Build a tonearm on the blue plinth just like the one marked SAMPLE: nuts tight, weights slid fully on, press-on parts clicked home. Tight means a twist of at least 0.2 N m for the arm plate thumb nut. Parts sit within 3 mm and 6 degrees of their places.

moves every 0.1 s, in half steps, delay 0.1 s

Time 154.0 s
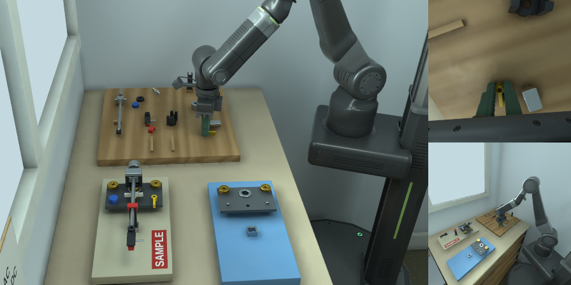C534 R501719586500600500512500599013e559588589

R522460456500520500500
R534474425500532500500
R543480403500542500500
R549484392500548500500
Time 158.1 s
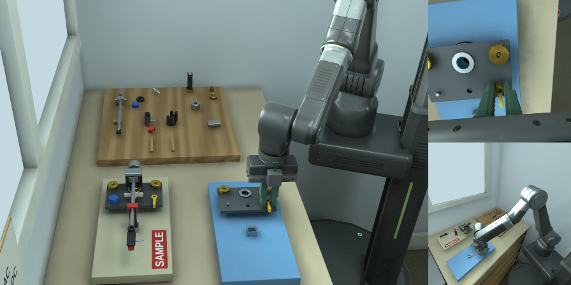C534 R540712497500600500600500508013e585593550

R500494502
R500492502
hold
hold
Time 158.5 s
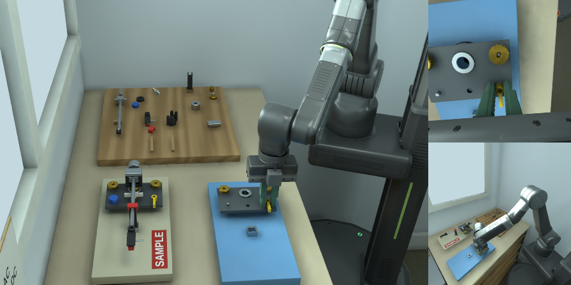C534 R540712497500600500600500508013e585593550

R500492502500500502511
hold
hold
hold
hold
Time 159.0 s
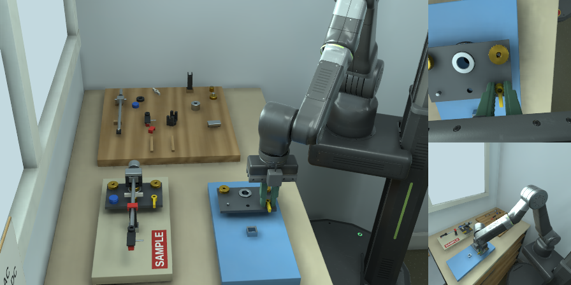C534 R540712497500600500600500508013e585592551

hold
R502490502
R501470504
R490454516
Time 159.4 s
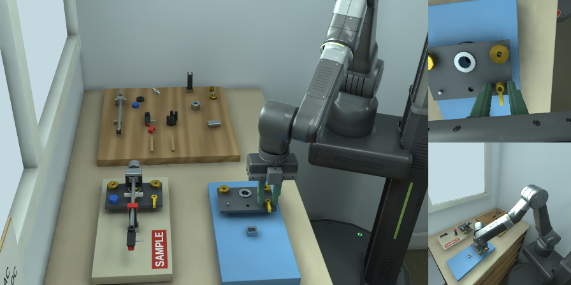C534 R539710497500600500600500508024e586592551

R474450537500498500500
R454464562500496498512
R437486585500494498500
R426502597500494500500
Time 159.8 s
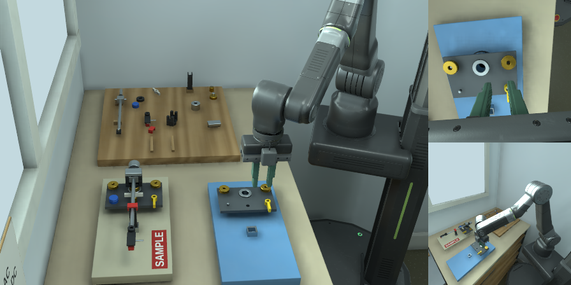C534 R534701505500600500600500510024e585587559

R423508602500494500500
R425508603502492500500
R425508603502492500500
R426508601500494502500
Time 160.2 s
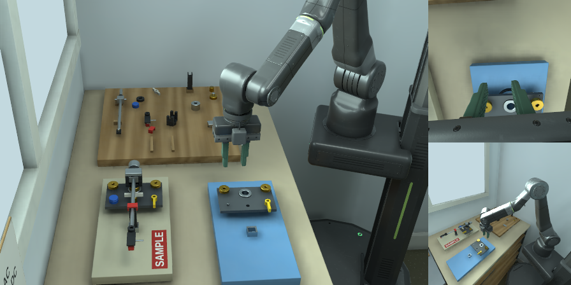C534 R518702526501600500599499515036e577586567

R423508602500494502500
R423508602502494500500
R426508601502494500500
R426508601500492500500
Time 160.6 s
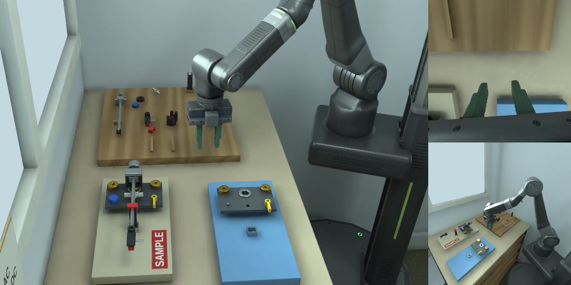C534 R501704548500600500598500520036e567587575

R426506601500492500500
R426508601502494502500
R426508601502494502500
R426508601500494500500
